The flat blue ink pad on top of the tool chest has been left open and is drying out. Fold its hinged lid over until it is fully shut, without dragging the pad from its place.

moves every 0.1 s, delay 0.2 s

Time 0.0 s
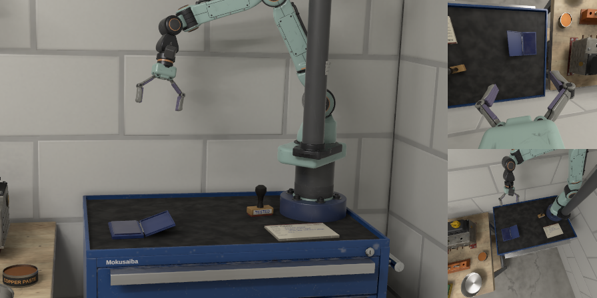C510 R461553696489594469411477461092e528483717

hold
R502508495500501502500
R505519489499503506500
R509535480498505510500
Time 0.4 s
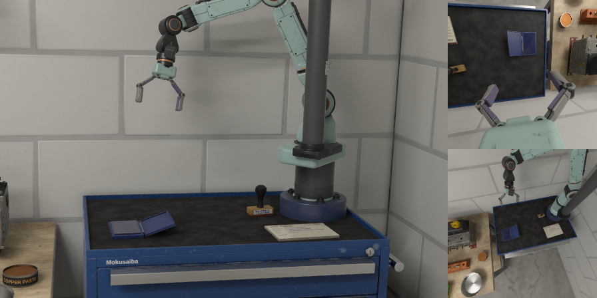C510 R461553696489594469411476461092e529483717

R513548473498507514500
R515557469498508516500
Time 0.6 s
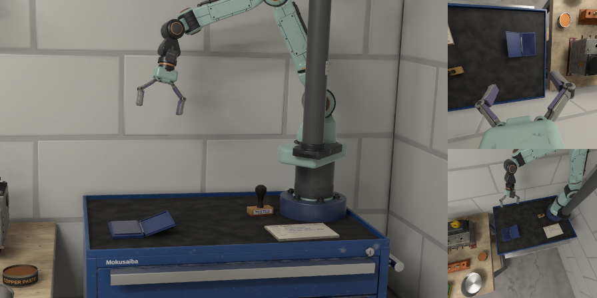C510 R461556694486594468411474462092e529483716

R517561467498509518500
R517562467498509518500
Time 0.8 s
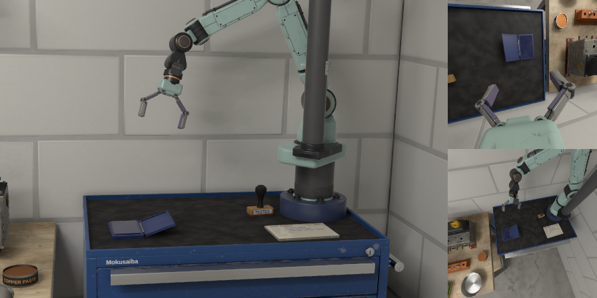C510 R463564689477592468412466466092e531482714

R517562467498510519500
R517558468498509518500
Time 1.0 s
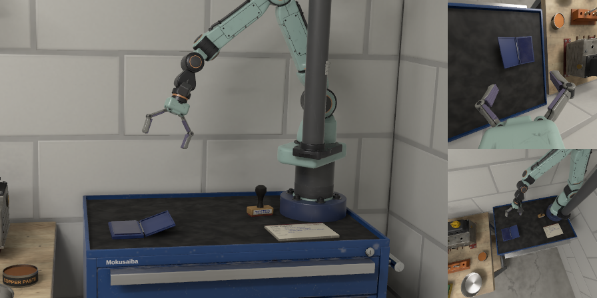C510 R467577683464588469415455472092e529483711

R516554470498508517500
R513543475498506514500
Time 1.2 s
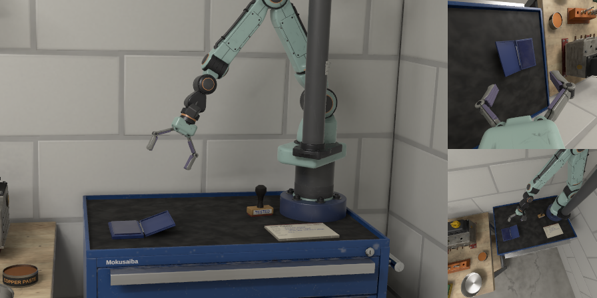C510 R469587677454584470418447477092e524486706

R509530482498504510500
R505517489499503506500
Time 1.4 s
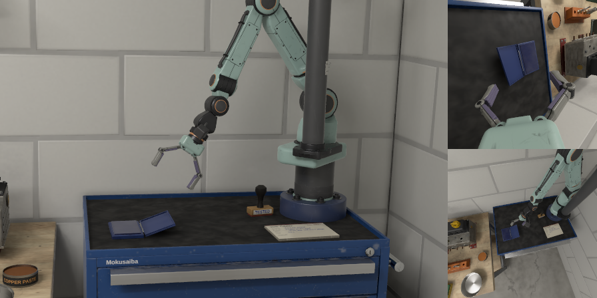C510 R471593674448580471421442480092e521489703

hold
hold
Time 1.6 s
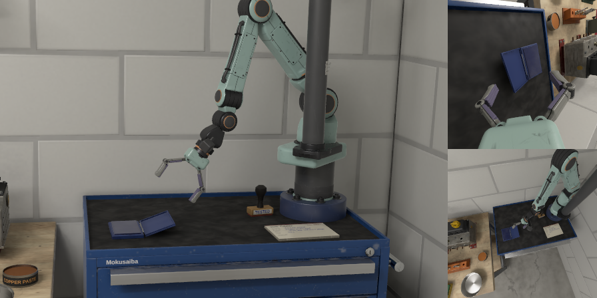C510 R472598671443577472424437482092e517493697

hold
hold
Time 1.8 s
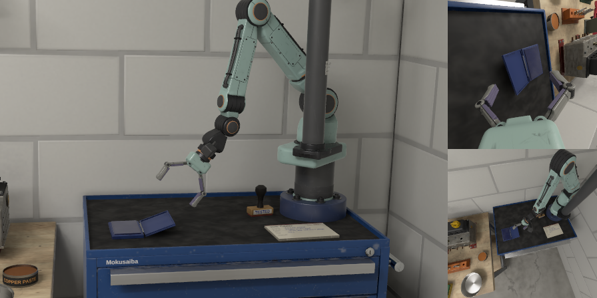C510 R473599670441576472425436483092e515495695

R495506499
R490513498
R484521496
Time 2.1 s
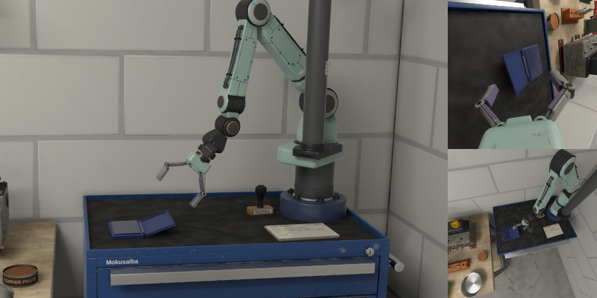C510 R473599670441576472425436483092e515495695

R480526495
R480526494e480526490
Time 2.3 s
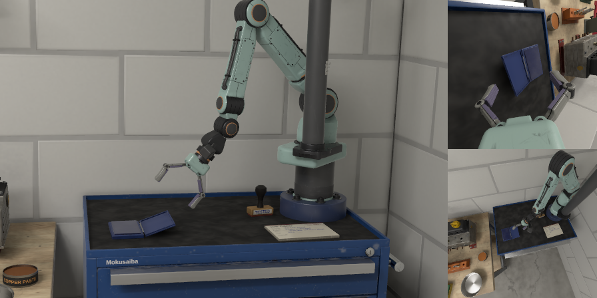C510 R471601670441576473425436483092e512498694

R481524495
R482517495
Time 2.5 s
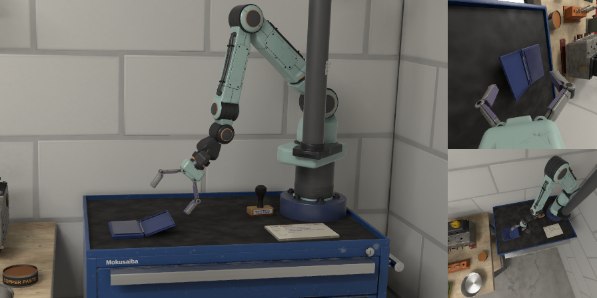C510 R468606669441576473425436483092e509503693

R483509496
R487498497
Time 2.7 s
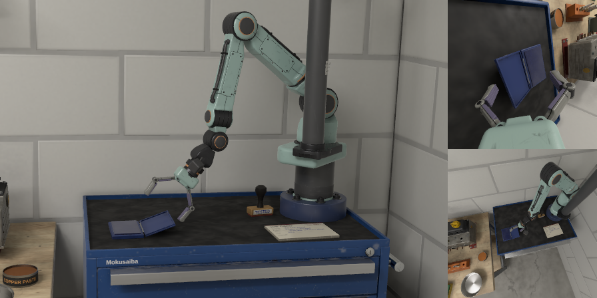C510 R465609668441576473425436483092e507504692

R492490498
R494483498
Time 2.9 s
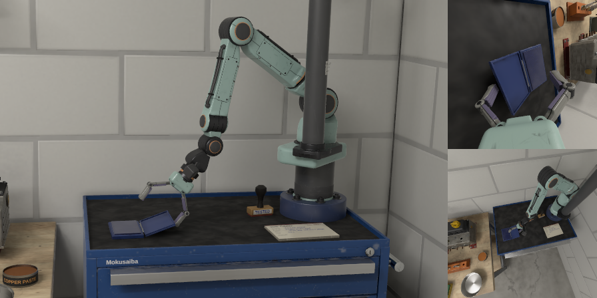C510 R462611668441576473425436483092e506507691

R494481498
R493481498
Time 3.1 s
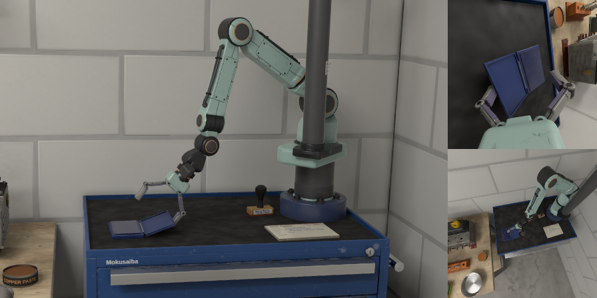C510 R461610667441576473425436483092e506506692

R492482498
R492482498
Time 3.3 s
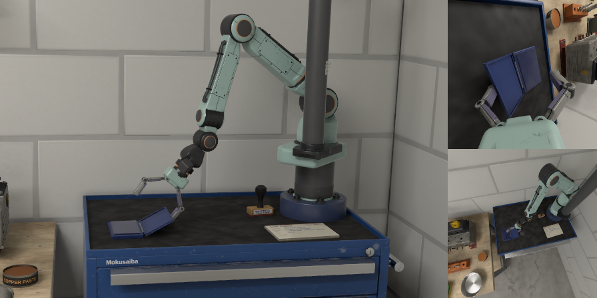C510 R460607667441576472425436483092e507504693

R491483498
R489485498
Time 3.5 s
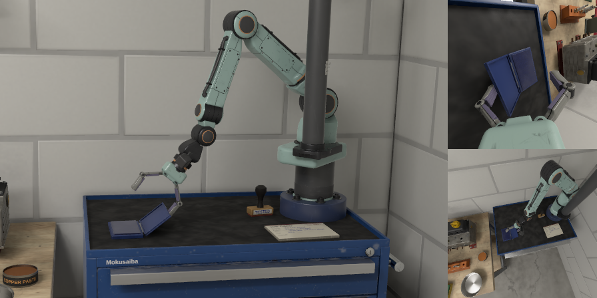C510 R458603667441576473425436483092e509501694

R487488497
R486490497
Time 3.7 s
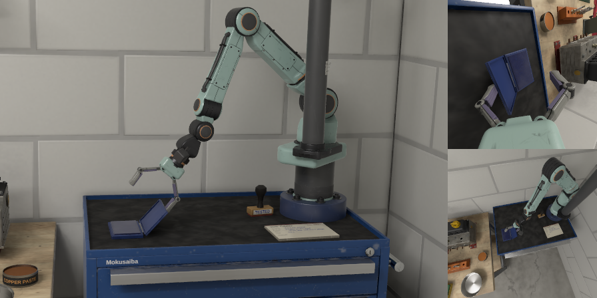C510 R457600666441576473425436483092e510500695

R485491496
R484493496
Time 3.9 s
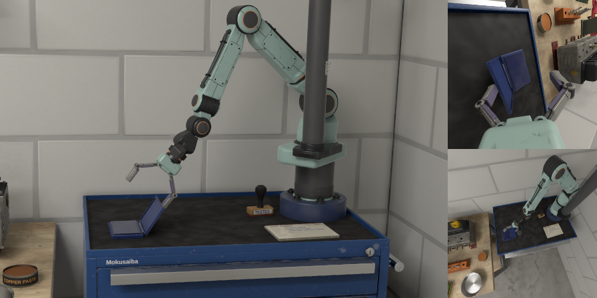C510 R455599666441576473425436483092e510499695

R482494496
R480497495
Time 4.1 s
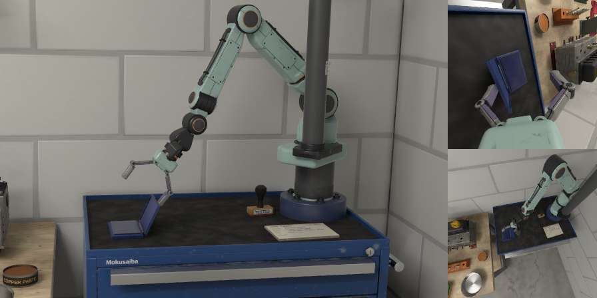C510 R452597665441576473425436483092e510499695

R479500495
R486507497
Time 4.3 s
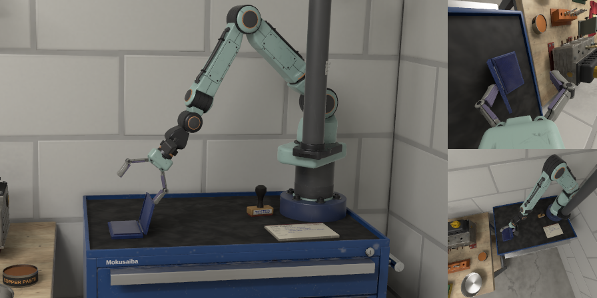C510 R450596665441576473425436483092e510500696

R494514500500500500474
R500517502
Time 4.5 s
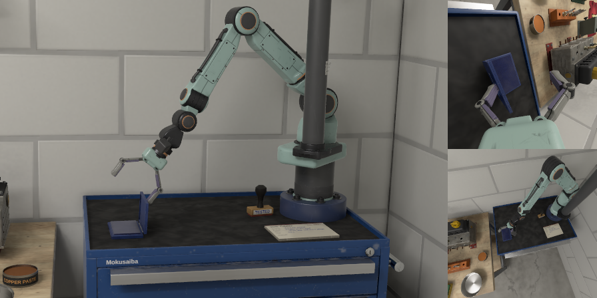C510 R447596664441576473425436483092e509501696

R502517502500500501460
R501516502500500501460
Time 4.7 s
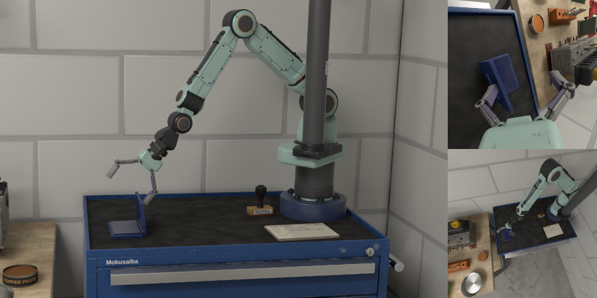C510 R445598664441576473425436483092e507503695

R500517501500500500460
R497519500500500500470
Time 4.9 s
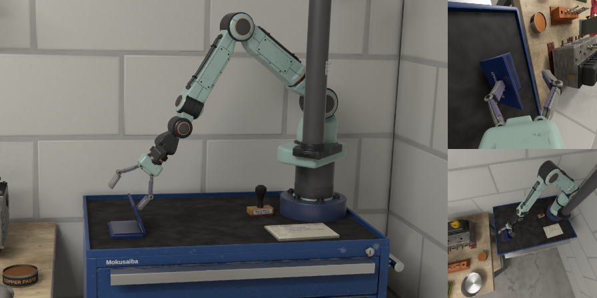C510 R445601664441576473425436483053e505505695

R493520498500500500470
R491521497
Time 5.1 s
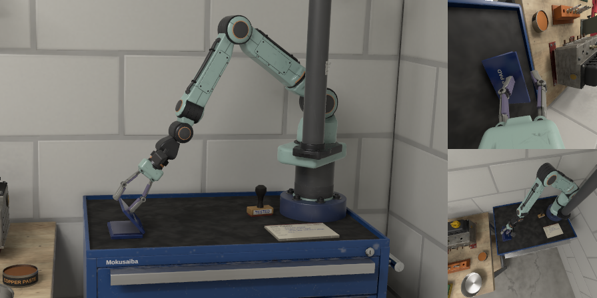C510 R446603664441576473425436483028e505506694

R490521497
R492519498e491518494
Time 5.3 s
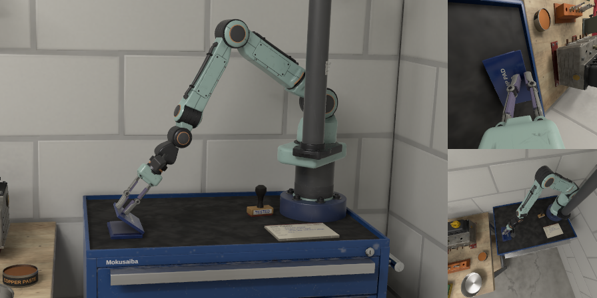C510 R445606664441576473425436483005e503509694

R494516499e494514494
R497511499
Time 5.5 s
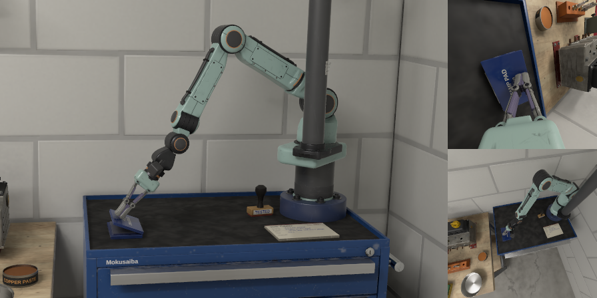C510 R443610664441576473425436483000e501512693

R499508500
R500506500
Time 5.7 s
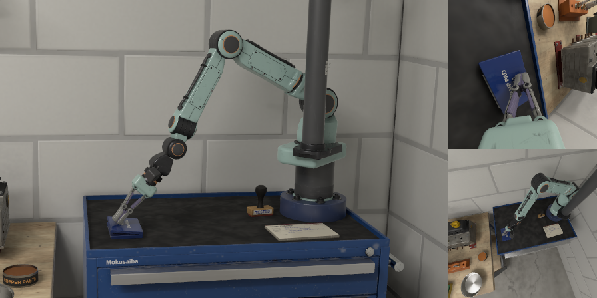C510 R442613664441576473425436483000e500515692

hold
hold
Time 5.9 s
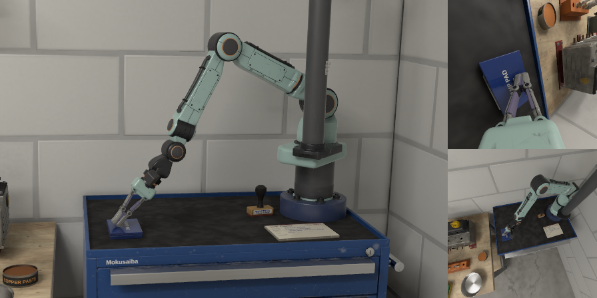C510 R442614664441576473425436483000e499516692

hold
R500494500
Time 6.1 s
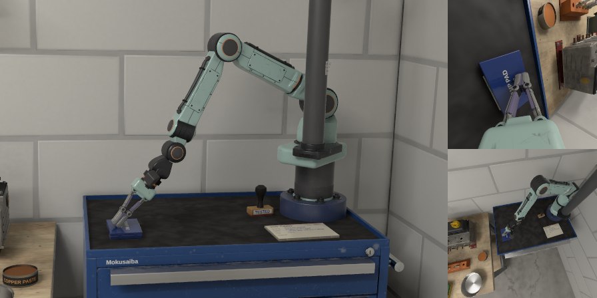C510 R442614664440576473426435483000e499516692

R501483500
R504467502
R507455503500500500540
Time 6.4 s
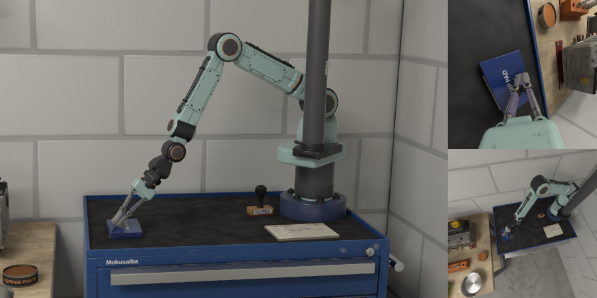C510 R442613664441576473425436483000e499516692

R509449505500500500540
R509449505500500500540
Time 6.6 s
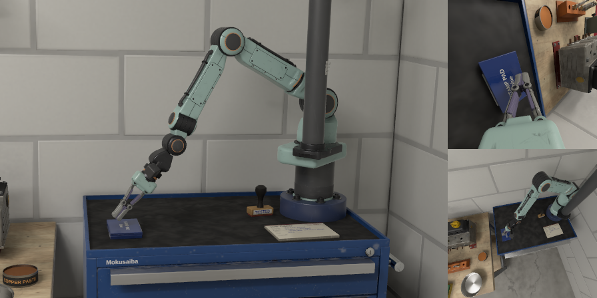C510 R442606664441576473425436483000e503509693

R508457504500500500540
R507467503500500500540
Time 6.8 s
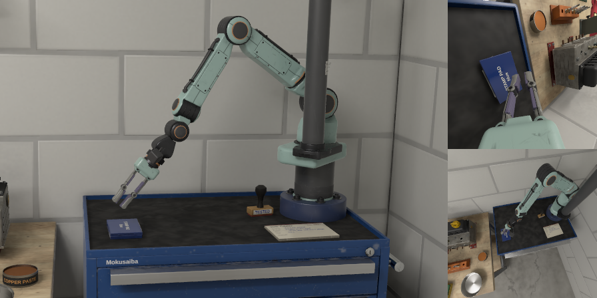C510 R444598665441576473425436483029e507503695

R504480502500500500540
R502490501500500500529
